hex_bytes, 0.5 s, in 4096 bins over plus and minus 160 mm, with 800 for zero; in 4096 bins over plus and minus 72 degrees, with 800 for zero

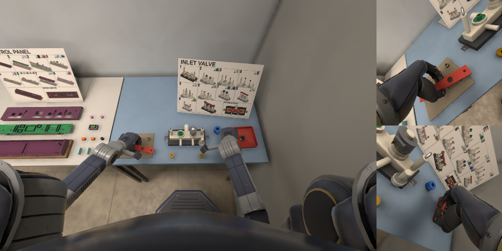R 195 748 308, 30 95 1, -2 0 100, 0, tips 18 36 106, 19 54 108, 7 44 68, -10 41 61, -21 40 55. L -260 773 290, 1 100 0, -19 0 -98, 22, tips 14 -26 124, 24 -63 125, 5 -63 125, -10 -43 56, -22 -42 51. Base. Head 0 62. Camera 818, 0 88 47, 100 0 0

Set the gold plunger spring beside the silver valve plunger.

5CF90485F7E55E1787FFF800800800800800800800800800800800800800800800800800800800800800EBA800800800800800800800800800800800800800800800800800800800800
